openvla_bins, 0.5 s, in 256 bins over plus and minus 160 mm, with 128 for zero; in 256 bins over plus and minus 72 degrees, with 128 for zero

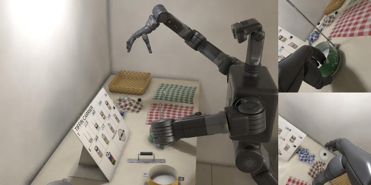R 2 -223 1584, 0 90 44, -98 -9 18, 96, tips 15 -12 123, 21 106 124, 4 106 125, -13 107 122, -28 104 102. L 175 232 1588, -21 81 55, 65 53 -54, 43, tips 15 -17 124, 20 -76 125, 5 -74 125, -12 -74 122, -27 -80 109. Base. Camera 954, 0 -90 -44

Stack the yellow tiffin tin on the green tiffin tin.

128 128 128 128 128 128 255 128 128 128 128 128 128 128 128 128 128 128 128 128 128 128 127 117 122 128 128 128 121 128 128 128 129 128 129 128 128 128 128 128 128 128 128 128 128 128 128
